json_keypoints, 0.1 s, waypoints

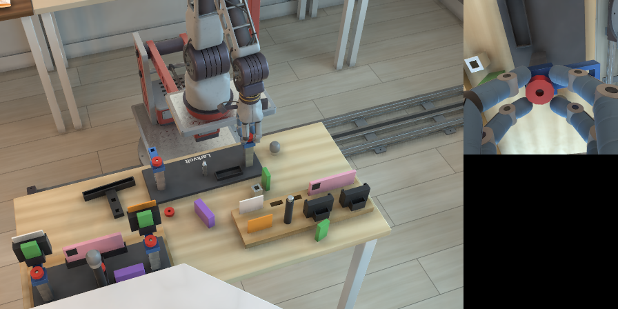R 629 24 140, 0 0 -100, -99 15 0, 17, tips 18 -17 146, 18 16 147, -18 17 147, -18 -17 147. Base. Camera 1684 -419 1311, -63 23 -74, 35 94 0
{"arm": {"points": [629.8, 24.1, 259.8, 647.7, 21.0, 139.7, 611.2, 26.6, 139.8], "thumb": [18.5, -16.7, 146.3], "index": [18.4, 16.2, 146.6], "middle": [-18.4, 17.2, 146.5], "ring": [-18.4, -17.0, 146.5]}, "base": [0.0, 0.0, 0.000]}

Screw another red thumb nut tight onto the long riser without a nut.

{"arm": {"points": [629.6, 23.8, 259.8, 642.5, 21.1, 139.8, 617.0, 26.3, 139.8], "thumb": [18.5, -11.2, 146.3], "index": [18.4, 9.7, 146.7], "middle": [-18.4, 10.6, 146.6], "ring": [-18.4, -10.4, 146.6]}, "base": [0.0, 0.4, 0.000]}
